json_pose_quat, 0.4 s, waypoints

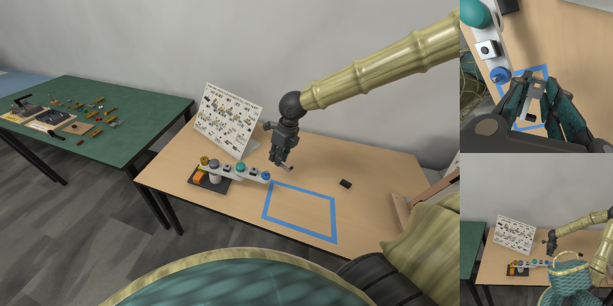R 529 -337 197, 1 0 -100, 39 -92 0, 25. Base. Head -16 45. Camera 128 -23 695, 68 -19 -71, -27 -96 0
{"arm": {"position": [0.529, -0.337, 0.197], "rotation": [0.001, 0.980, 0.199, 0.007], "gripper": 0.025}, "base": [0.000, 0.000, 0.000], "head": [-0.278, 0.786]}

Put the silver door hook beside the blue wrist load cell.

{"arm": {"position": [0.500, -0.292, 0.218], "rotation": [0.001, 0.919, 0.393, 0.005], "gripper": 0.016}, "base": [0.001, 0.000, 0.001], "head": [-0.276, 0.786]}
